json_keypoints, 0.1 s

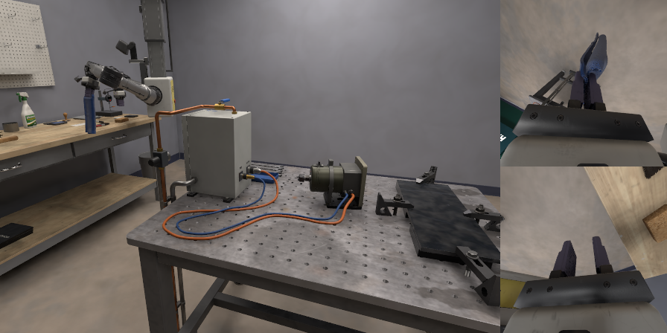R 321 -117 174, 0 0 -100, 55 -83 0, 30. L 400 321 280, 20 31 -93, -48 -79 -37, 6. Base. Camera -240 2383 443, -17 -93 -31, -98 18 0
{"right": {"points": [320.9, -116.7, 293.6, 306.9, -95.6, 173.7, 334.5, -137.5, 173.6]}, "left": {"points": [376.6, 283.1, 391.2, 393.7, 310.4, 274.9, 406.3, 331.1, 284.6]}, "base": [0.0, 0.0, 0.000]}

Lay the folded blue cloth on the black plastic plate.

{"right": {"points": [320.6, -115.6, 293.4, 306.6, -94.4, 173.5, 334.2, -136.2, 173.3]}, "left": {"points": [376.2, 283.9, 391.4, 394.8, 313.8, 276.3, 404.7, 330.0, 283.9]}, "base": [-48.7, 30.2, -0.001]}
